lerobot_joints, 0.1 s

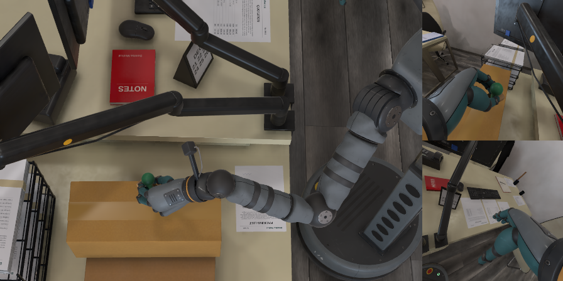R joints 122 22 -85 114 -93 95 -88, 382 7 562, 0 0 -100, 100 0 0, 96, tips 15 -12 123, 21 106 124, 4 106 125, -13 107 122, -28 104 102. L joints -24 51 63 92 47 -65 59, 333 648 425, 64 -7 -76, -13 -99 -2, 11, tips 16 -33 124, 24 -58 125, 6 -59 125, -10 -42 57, -22 -41 53. Torso joints 764. Camera -185 958 2008, 29 -29 -91, -69 -73 1
{"right_j1.pos": 122.1, "right_j2.pos": 21.6, "right_j3.pos": -85.2, "right_j4.pos": 113.9, "right_j5.pos": -93.0, "right_j6.pos": 94.6, "right_j7.pos": -87.9, "right_grip.pos": 100, "right_thumb_x.pos": 14.9, "right_thumb_y.pos": -12.0, "right_thumb_z.pos": 123.1, "right_index_x.pos": 21.1, "right_index_y.pos": 105.6, "right_index_z.pos": 124.2, "right_middle_x.pos": 3.9, "right_middle_y.pos": 106.3, "right_middle_z.pos": 125.3, "right_ring_x.pos": -12.6, "right_ring_y.pos": 106.7, "right_ring_z.pos": 121.6, "right_little_x.pos": -28.2, "right_little_y.pos": 104.3, "right_little_z.pos": 102.2, "left_j1.pos": -24.0, "left_j2.pos": 51.5, "left_j3.pos": 63.4, "left_j4.pos": 92.1, "left_j5.pos": 46.5, "left_j6.pos": -65.1, "left_j7.pos": 58.8, "left_grip.pos": 11, "left_thumb_x.pos": 15.7, "left_thumb_y.pos": -33.0, "left_thumb_z.pos": 124.2, "left_index_x.pos": 23.7, "left_index_y.pos": -57.9, "left_index_z.pos": 125.2, "left_middle_x.pos": 6.5, "left_middle_y.pos": -59.2, "left_middle_z.pos": 125.5, "left_ring_x.pos": -9.7, "left_ring_y.pos": -42.1, "left_ring_z.pos": 57.2, "left_little_x.pos": -21.7, "left_little_y.pos": -40.7, "left_little_z.pos": 52.6, "t1.pos": 763.5}

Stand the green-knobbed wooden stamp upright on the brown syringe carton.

{"right_j1.pos": 122.1, "right_j2.pos": 21.6, "right_j3.pos": -85.1, "right_j4.pos": 113.8, "right_j5.pos": -92.9, "right_j6.pos": 94.6, "right_j7.pos": -88.0, "right_grip.pos": 100, "right_thumb_x.pos": 14.9, "right_thumb_y.pos": -12.0, "right_thumb_z.pos": 123.1, "right_index_x.pos": 21.1, "right_index_y.pos": 105.6, "right_index_z.pos": 124.3, "right_middle_x.pos": 3.9, "right_middle_y.pos": 106.3, "right_middle_z.pos": 125.3, "right_ring_x.pos": -12.6, "right_ring_y.pos": 106.7, "right_ring_z.pos": 121.6, "right_little_x.pos": -28.2, "right_little_y.pos": 104.3, "right_little_z.pos": 102.2, "left_j1.pos": -23.4, "left_j2.pos": 51.2, "left_j3.pos": 63.7, "left_j4.pos": 86.1, "left_j5.pos": 45.4, "left_j6.pos": -61.8, "left_j7.pos": 58.1, "left_grip.pos": 0, "left_thumb_x.pos": 16.0, "left_thumb_y.pos": -41.0, "left_thumb_z.pos": 122.1, "left_index_x.pos": 23.4, "left_index_y.pos": -55.0, "left_index_z.pos": 124.3, "left_middle_x.pos": 6.1, "left_middle_y.pos": -55.2, "left_middle_z.pos": 123.9, "left_ring_x.pos": -9.9, "left_ring_y.pos": -41.4, "left_ring_z.pos": 57.7, "left_little_x.pos": -21.3, "left_little_y.pos": -40.8, "left_little_z.pos": 52.6, "t1.pos": 762.6}
